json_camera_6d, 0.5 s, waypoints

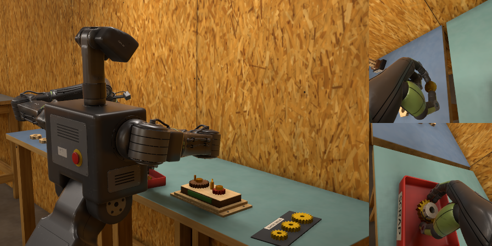R -155 210 1861, 1 97 24, 0 -24 97, 54, tips 15 16 124, 24 85 125, 7 84 126, -10 42 57, -22 41 51. L -254 39 1990, 0 98 19, -47 17 -87, 10, tips 17 -29 106, 18 -64 108, 7 -45 63, -10 -43 56, -22 -42 51. Base. Camera 1453, 0 -98 -20
{"right": {"position": [-0.155, 0.210, 1.861], "rotation": [-1.000, 0.008, -0.003, -0.005, -0.238, 0.971], "gripper": 0.054, "thumb": [0.015, 0.016, 0.124], "index": [0.024, 0.085, 0.125], "middle": [0.007, 0.084, 0.126], "ring": [-0.010, 0.042, 0.057], "little": [-0.022, 0.041, 0.051]}, "left": {"position": [-0.254, 0.039, 1.990], "rotation": [0.882, 0.087, -0.462, -0.471, 0.168, -0.866], "gripper": 0.010, "thumb": [0.017, -0.029, 0.106], "index": [0.018, -0.064, 0.108], "middle": [0.007, -0.045, 0.063], "ring": [-0.010, -0.043, 0.056], "little": [-0.022, -0.042, 0.051]}, "base": [0.000, 0.000, 0.000]}

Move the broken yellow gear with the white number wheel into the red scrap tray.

{"right": {"position": [-0.155, 0.192, 1.857], "rotation": [-1.000, 0.008, -0.003, -0.005, -0.238, 0.971], "gripper": 0.063, "thumb": [0.015, 0.006, 0.124], "index": [0.024, 0.084, 0.125], "middle": [0.007, 0.084, 0.126], "ring": [-0.010, 0.041, 0.064], "little": [-0.021, 0.039, 0.059]}, "left": {"position": [-0.254, 0.039, 1.990], "rotation": [0.882, 0.087, -0.462, -0.470, 0.168, -0.866], "gripper": 0.000, "thumb": [0.017, -0.035, 0.104], "index": [0.020, -0.055, 0.104], "middle": [0.007, -0.045, 0.063], "ring": [-0.010, -0.042, 0.056], "little": [-0.021, -0.041, 0.051]}, "base": [0.000, 0.000, 0.000]}
